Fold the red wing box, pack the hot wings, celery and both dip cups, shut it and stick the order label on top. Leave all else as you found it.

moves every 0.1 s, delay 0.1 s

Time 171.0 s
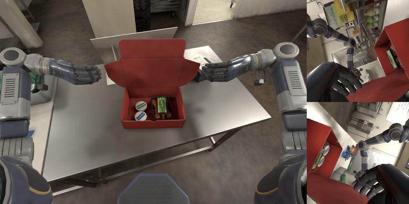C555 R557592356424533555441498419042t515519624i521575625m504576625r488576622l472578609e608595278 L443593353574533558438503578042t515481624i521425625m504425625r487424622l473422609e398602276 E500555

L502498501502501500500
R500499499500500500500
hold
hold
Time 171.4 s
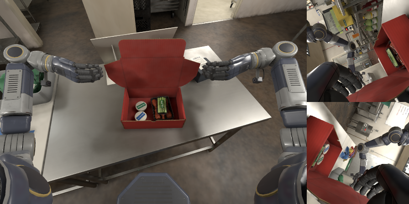C555 R557591357422531555443500418042t515519624i521575625m504576625r488576622l472578609e607594280 L444592355576531557440500580042t515481624i521425625m504425625r487424622l473422609e398600279 E500555

R493503504t500504500i500497500m500496500r500495500l500496500 L506503505t500496500i500504500m500504500r500504500l500504500
R486505508i500496500m500495500r500494500 L512506509t500495500i500505500m500505500r500505500l500505500
R483506511t500504500r500494500l500496500e494498510 L516507511i500505500m500505500r500505500l500505500
R483507511t500504500i500496500m500495500r500494500l500495500e494497510 L517506512t500496500i500505500m500505500r500505500l500505500
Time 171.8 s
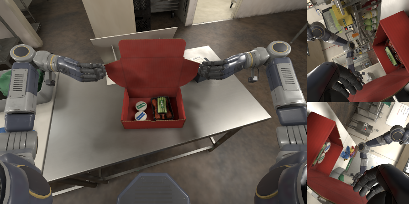C555 R552594360422531555443500418034t515522624i521572625m504571625r488570622l472574609e606594283 L449594358576531557440500580033t515477624i521429625m504429625r488429622l473426609e400600282 E500555

R484506510i500496500m500495500r500494500l500495500 L516506511t500496500i500505500m500505500r500505500l500505500
R485505509t500503500i500496500r500494499l500495500 L514505509t500496500i500505500m500505500r500505500l500505500
R491502505t500503500i500496500m500495500r500494499l500495500 L508502504t500496500i500505500m500505500r500505500l500505500
Rt500504500i500496500m500495500r500494500l500495500 Lt500496500i500505500m500505500r500505500l500505500
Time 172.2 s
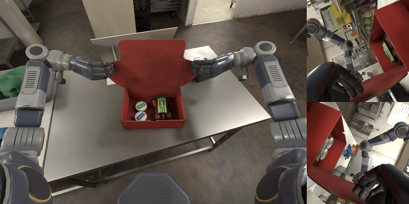C555 R546596364422531554443500418027t515525624i521568625m504567625r488564622l472569609e603594286 L454596362576531557440500580024t515474624i521434625m504434625r488434622l473432609e403600284 E500555

R500499498t500504500i500496500l500495500 Lt500495500i500505500m500505500r500505500l500505500
Rt500504500i500496500m500495500r500495500l500494500 Lt500495500i500506500m500505500r500505500l500505500
R501500498t500504500i500496500m500495500r500500499l500494500 L500500498t500495500i500506500m500505500r500505500l500505500
R501500498t500504500i500496500m500495500l500494500 L500500498t500495500i500506500m500505500r500505500l500505500e497498499
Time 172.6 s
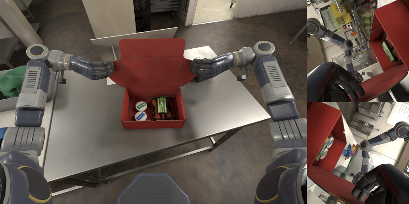C555 R546596364422531555442500418016t515530624i521562625m504560625r488559622l472561609e603594286 L454596362576531557440500580012t515468625i521442626m504441625r487441622l473439609e403601285 E500555

R500499497t500504500i500496500m500495500r500502500l500494500 Lt500497500i500506500m500505500r500505500l500505500
Rt500502500i500496500m500495500l500494500 L500499497t500500499i500506500m500500499r500506500l500505500
Rt500499500i500496500m499495500l500495500 Lt500493498i500503499m500502499r500502499l500506500
Ri500496500m500500499 Lt501485495i500505497m500503498r500503499
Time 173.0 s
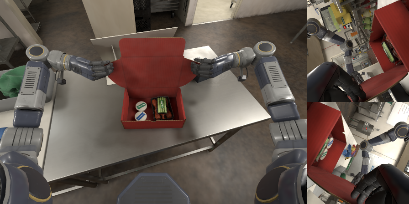C555 R546596364422531555442500418011t515532625i521558625m504557626r488561622l472555610e603594286 L454596362576531557440500580008t515468625i521447626m504443625r487445623l473444609e402600284 E500555

Ri500496500 Lt502480493i500506496m500505498r501504498
Ri500495500m500501499 Lt502484494i499508496r501504499
Ri500495500 Lt501487496i499509496m501505498r501504498
Rt500506499i500499499m500499500r500499500
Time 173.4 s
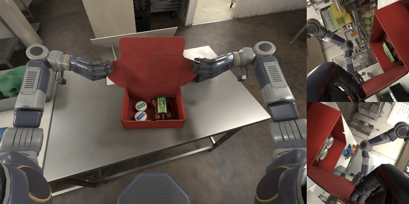C555 R546596364422531555442500418009t515530625i521553626m504557625r488561622l472553609e603594286 L454596362576531557440500580002t515462623i521446625m504444625r488445622l473448609e402600284 E500555

Rt501512497i499497498m500498499r500498499 Lr500504498
Rt501518494i499495496m500496498 Lm500505498
Rt501515495i499493497r500498499
R499499498i500491496m500495498l500499500
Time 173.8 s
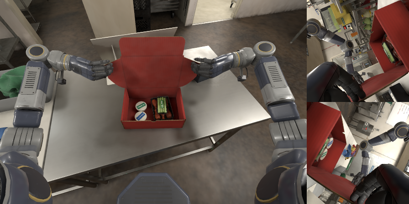C555 R546596364422531555443500418003t516537623i521553624m504556625r488559621l472553609e603594286 L454596362576531557440500580002t515462623i521447625m504444625r487445622l473448609e402600284 E500555

Rm501494498
hold
hold
R499500496500501500500 L501500496500499500500
R498500492500503500500 L502500492500497500500
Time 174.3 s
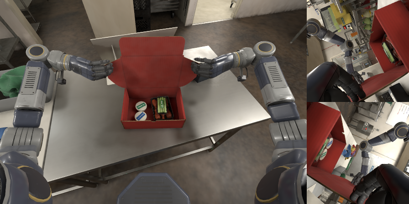C555 R546596363422531555443500418002t516537623i522552624m505555625r488558621l472552609e603595285 L454596362576531557440500580002t515462623i521447625m504444625r487445622l473448609e402601283 E500555

R497500487500507500500 L503500487500493500500
R495500484500510500500 L505500484500490500500
R492500482500512500500e503519471 L508500482500488500500i500507498
R489500481500513500500 L512500482500487499500i500505498
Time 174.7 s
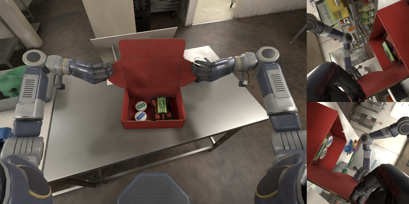C555 R545596359428531562435500424001t516537623i521551624m505554624r488558621l472552609e604600278 L455596357570531564433499574001t515463624i521448624m504446625r487446621l473448609e402606277 E500555

R485499481499512499500i499494498 L516499483499488500500r501503499
R481499483499511499500t501513496 L519499484498489501500t502486495
R479499486499511499500 L522499487498489501500i499506498l500501500
R478499490498510499500i499493497l500499500 L523499490498489501500t501487496e511510486
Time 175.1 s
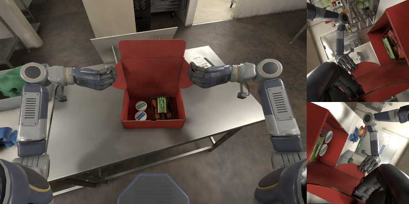C555 R540596352441532574422500438000t516537623i521551624m505552624r488558621l472552609e603608265 L461596351557533576420500560000t516462623i521448624m504447624r488447621l473448609e407615266 E500555

R478499493498509499500t500511497i499492497 L521499494498490501500t501488496i499509497m500503499e508507491
R481499496498509499500t500510497i499491496 L518499497498492501500i499510496
R485499497499506499500i499490496 L515499498499495500500t500489496
R489499497500502500500e500499501 L511500499500498500500m500502499
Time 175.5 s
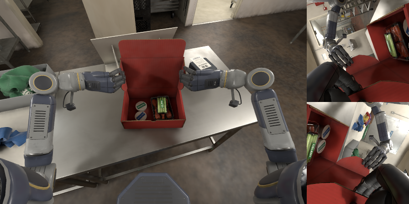C555 R532596350455535582413500451000t516538623i521553625m505552624r488558621l472551609e600612261 L468596349543536583411500546000t516461623i521446626m504448624r488448621l473448609e411619261 E500555

R493500498 L507500498500500500500
R496500498
Rt499513496m499500500
hold
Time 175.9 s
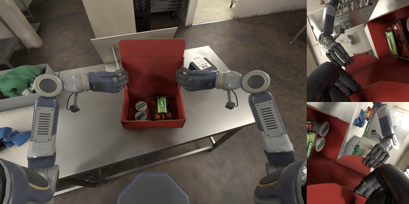C555 R530596350457535583411500454000t517536624i520553625m504551623r488558621l472551609e600612260 L470596349540536584410500543000t517462623i521446625m504448624r488449620l473448609e413620260 E500555

R497501497 L503501498
R497504493t498512496i500491496 L503504494
R497507488 L503507488
R498511484 L503511483t499487496m500500499r500499500
R498515480 L504515480
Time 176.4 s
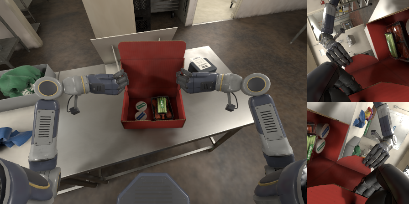C555 R530597348457535583411500454001t515536624i521553625m504551623r488558621l472551609e599614258 L470597347540536585410500543000t516462623i521446625m504449624r488449620l473448609e415622258 E500555

R498519478 L503519478
R498523477e482514473 L502523477
R499526478t504512496i499489496m501499499e479513472 L502526478t505486495
R500527480498498499500 L502527481
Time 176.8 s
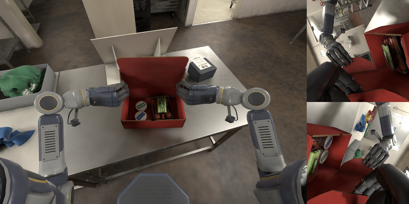C555 R531604339457534584411500454001t512536623i521554625m504551623r488558621l472551609e591621247 L471604338540535585410500543001t512463624i521446625m504448623r488448620l473448609e428628247 E500555

R499527484t507512496 L502527484
R499526487 L501525487t507487496i499512495m500500501
R499523490 L501522490
R498519493e501498489 L502518493
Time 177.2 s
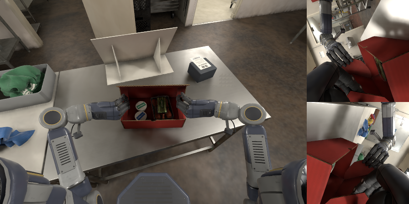C555 R531615332457534584411500454001t512537623i522553625m505551623r488558621l472551609e576626234 L470616330540535585410500543001t511462623i521446625m504447624r488448620l473448609e456630241 E500555

R498512496t508512497e509495494 L502512495t508487496i500511495m500502499
Re506497499
hold
hold
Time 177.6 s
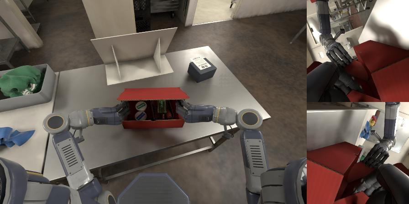C555 R531619330457535583411500454001t514537623i522553625m505551623r488558621l472551609e578625232 L470619329540535585410500543000t513463623i522446625m504448624r488448620l473448609e460630241 E500555

L502502498499501500500
Rt505509497i499491496
Rt502503499i499497499
Rt500499500i500501500m500501500r500501500l500501500
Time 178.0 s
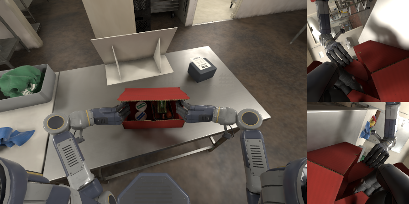C555 R531619330457535583411500454001t514536623i522553625m505551623r488558621l472551609e578625232 L470619329540535585409500542000t513463623i522447625m504448623r488448620l473448609e460630240 E500555

Rt500498500i500502500m500503500r500503500l500503500
Rt500497500i500503500m500504500r500504500l500504500 Lt508486496
Rt500496500i500504500m500505500r500505500l500505500
Rt500487500i500515500m500514501r500511501l499517500
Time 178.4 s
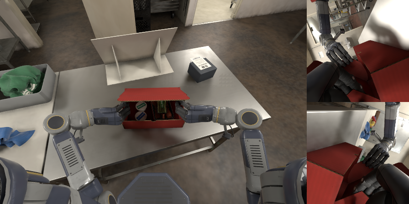C555 R531619330456536583412500453007t514533624i522556625m505554623r488561621l473554609e579625232 L470620329540535585409500542000t514462624i522446625m504448623r488448620l473448609e461630240 E500555

Rt501480500i500518500m500515502r500515501l500522500
Rt501479500i499516500m500516502r500511501
Rt501487500m499511502r500506500l501510499 L501501499
Rt500499500l500504500
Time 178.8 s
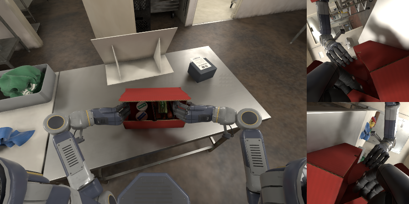C555 R531620330456536582412500453040t515515624i522573625m505569624r487574622l472574610e579625232 L471620329540535585410500543000t515462624i522447625m504448624r488448620l472447610e461630240 E500555

Rt500506500l500502500 Lt506488496i498511496m501502499l501502499
R500500499t500507501m500501500
hold
hold
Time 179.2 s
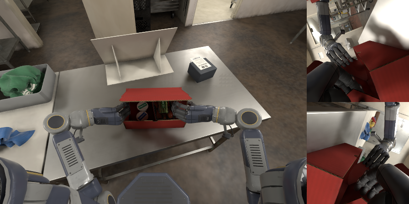C555 R531620330456536582412500453044t515516624i521576625m504576626r487576622l473578609e579625232 L471620329540536584410500543000t515462624i520447625m504448624r488448620l473447609e460630240 E500555

Rt500502500
R499499498e507498498
R499498493501500500500e537482490
R500499487e556468485
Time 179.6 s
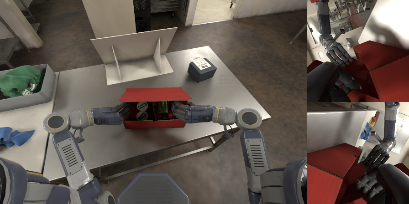C555 R531619329456536583412500453044t515516625i521576625m504576626r487576622l473578609e586622230 L471619329540536584410500543000t515462624i520447625m505448624r488448620l473448609e460630240 E500555

R501499484e549465485
R501498482t500503499e541464487
R504495476499500500500e547449486
R511492472497500500500e551432486
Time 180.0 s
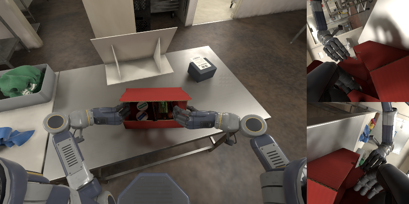C555 R532618321456537582412500453042t515519624i521576625m504576626r487576622l473578609e608603224 L471619329540536584410500543000t515462624i520447625m505448624r488448620l473448609e459630240 E500555

R526485482492502500500e539436491
R537479495488503499500t500499501e523453496
R532474503485503499500e518462506
R522472507484503499500e516468515 Li500509496m500503498
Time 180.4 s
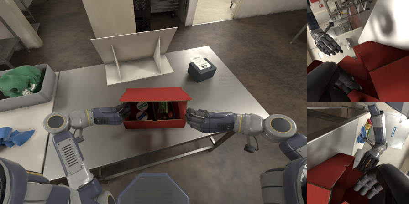C555 R545610317460551576410493457042t515518624i521576625m504576626r487576622l473578609e621579223 L470619329540536584410500543000t515462624i520447625m505448624r488448620l473448609e459630241 E500555

R511471509483504499500e515469523
R503471510483504499500e514465529
R500472511483504499500e512462530
R500473511483504499500
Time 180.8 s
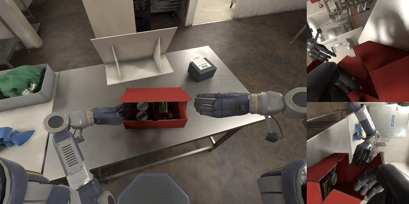C555 R548599321465570562407484466042t515518625i521576625m504576626r487576622l473578609e627563234 L471620329540536584410500543000t515462624i521447625m505448623r488448620l473448609e459630240 E500555

R500473510483504499500e504471529
R499472510483504499500e501478528 Le500500500
R494473509483504499500e499480531
R486475508484504499500e498484532
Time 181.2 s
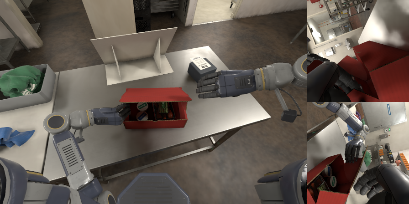C555 R548587325469585543405478477042t515518625i521576625m504576626r487576622l473578609e628551248 L470620329540536584410500543000t515462624i521447625m505448623r488448620l473448609e460630240 E500555

R473480506486504499500e495488537
R460486503488503499500e492491542
R452491500490503500500
R449494498492502500500
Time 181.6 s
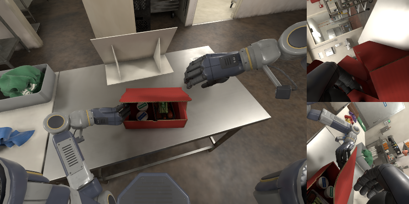C555 R535581326472592528404475485042t515518625i521576625m504576626r487576622l473578609e626547261 L471620329540536584410500543000t515462624i521447625m505448623r488448620l473448609e460630240 E500555

R449495497493502500500e482491543
R449496497493502500500e479503546
R449496497493502500500e476507546
R451496497493502500500
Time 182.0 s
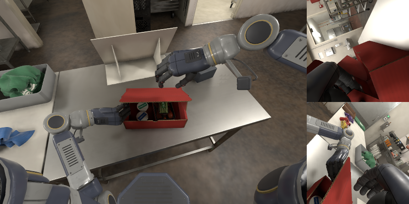C555 R512579325473595517404475491042t515518625i521576625m504576626r487576622l473578609e618544280 L471620329540536584410500543000t515462624i521447625m504448623r488448620l473448609e460630240 E500555

R457500494494501500500
R465506491496501500500
R481512487498501500500
R495515485e499498500
